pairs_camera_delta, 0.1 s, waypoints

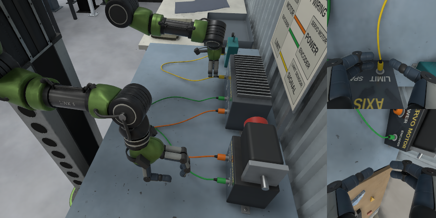R 37 175 540, 70 64 33, 71 -56 -41, 33, tips 0 -25 130, 12 25 131, -12 25 130. L 230 -168 954, 13 69 71, 23 -72 65, 30, tips 0 24 129, 12 -23 131, -12 -23 131. Base. Camera 645, -4 -70 -71

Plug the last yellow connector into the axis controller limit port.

R: position x=+1 y=-1 z=+0 rotation rx=-0.1 ry=+0.1 rz=-0.1 grip=+1 thumb thumb_x=+0 thumb_y=+0 thumb_z=+0 index index_x=+0 index_y=+0 index_z=+0 middle middle_x=+0 middle_y=+0 middle_z=+0 | L: position x=-16 y=-8 z=-4 rotation rx=-0.4 ry=+9.1 rz=-8.9 grip=+1 thumb thumb_x=+0 thumb_y=+1 thumb_z=+1 index index_x=+0 index_y=+0 index_z=+0 middle middle_x=+0 middle_y=+0 middle_z=+0 | base forward=+0 left=+1 turn_left=+0.0
